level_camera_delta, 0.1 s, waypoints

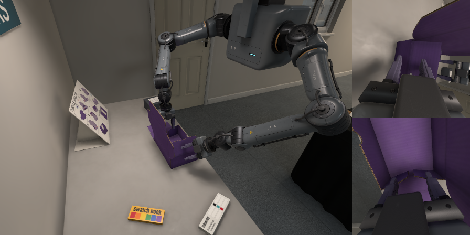R -46 674 914, 4 99 -10, -90 -1 -43, 69. L 59 652 680, -73 63 29, -32 -67 67, 45. Base. Camera 760, 1 55 84, 100 -2 0

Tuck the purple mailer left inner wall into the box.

R502507503501500499501 L495503508502501500501 B500500500
